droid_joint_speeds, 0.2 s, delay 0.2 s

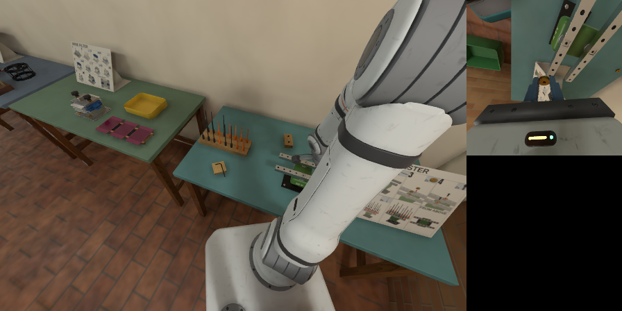R joints 34 7 144 -48 27 -73, 303 -248 233, -5 -38 -93, 99 -13 0, 21. Torso joints 543. Base. Camera 2 143 807, 61 -8 -79, -12 -99 0

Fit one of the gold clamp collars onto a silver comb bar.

[0.06, -0.02, 0.01, 0.01, -0.04, -0.07, 1.00, 0.000, 0.040, -0.005, 0.09]
